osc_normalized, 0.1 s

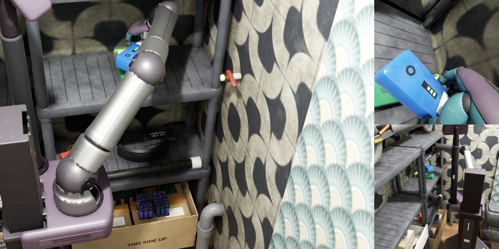R 349 541 563, 12 14 -98, -74 67 0, 60, tips 19 10 125, 21 85 125, 4 84 126, -12 84 121, -27 82 109. Camera 19 -1063 1706, 23 70 -67, 96 -25 7

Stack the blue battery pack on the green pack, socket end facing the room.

[-0.024, 0.007, -0.003, 0.001, 0.001, 0.115, 0.07, 0.000, 0.000, 0.000, 0.000, 0.000, 0.000, 0.000, 0.000, 0.000, 0.000, 0.000, 0.000, 0.000, 0.000, 0.000]
